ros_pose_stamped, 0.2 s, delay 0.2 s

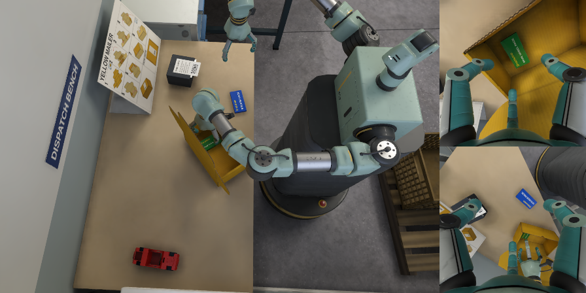R 493 -239 293, 0 -2 -100, -42 91 -2, 115, tips 0 -66 147, 56 33 147, -57 32 147. L 593 44 128, 0 0 -100, -59 80 0, 84, tips 0 61 148, 38 -22 146, -38 -22 146. Base. Camera 539 544 1278, 0 -35 -94, -100 -4 1
right_pose: {position: {x: 0.4935, y: -0.2388, z: 0.2930}, orientation: {x: 0.214, y: -0.977, z: 0.010, w: 0.001}}
right_gripper: {position: 0.1146}
right_thumb: {thumb_x: 0.0000, thumb_y: -0.0657, thumb_z: 0.1468}
right_index: {index_x: 0.0560, index_y: 0.0327, index_z: 0.1470}
right_middle: {middle_x: -0.0567, middle_y: 0.0325, middle_z: 0.1472}
left_pose: {position: {x: 0.5926, y: 0.0442, z: 0.1280}, orientation: {x: -0.312, y: 0.950, z: 0.000, w: 0.000}}
left_gripper: {position: 0.0841}
left_thumb: {thumb_x: 0.0000, thumb_y: 0.0615, thumb_z: 0.1476}
left_index: {index_x: 0.0381, index_y: -0.0224, index_z: 0.1460}
left_middle: {middle_x: -0.0384, middle_y: -0.0223, middle_z: 0.1462}
base: {forward: 0.0000, left: 0.0000, turn_left: 0.000}

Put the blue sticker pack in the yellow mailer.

right_pose: {position: {x: 0.4827, y: -0.2209, z: 0.2414}, orientation: {x: 0.378, y: -0.926, z: 0.006, w: 0.002}}
right_gripper: {position: 0.1159}
right_thumb: {thumb_x: 0.0000, thumb_y: -0.0660, thumb_z: 0.1469}
right_index: {index_x: 0.0566, index_y: 0.0332, index_z: 0.1469}
right_middle: {middle_x: -0.0575, middle_y: 0.0329, middle_z: 0.1471}
left_pose: {position: {x: 0.5923, y: 0.0438, z: 0.1430}, orientation: {x: -0.312, y: 0.950, z: 0.001, w: -0.001}}
left_gripper: {position: 0.0811}
left_thumb: {thumb_x: 0.0000, thumb_y: 0.0511, thumb_z: 0.1469}
left_index: {index_x: 0.0383, index_y: -0.0216, index_z: 0.1464}
left_middle: {middle_x: -0.0379, middle_y: -0.0223, middle_z: 0.1461}
base: {forward: 0.0000, left: 0.0001, turn_left: -0.001}
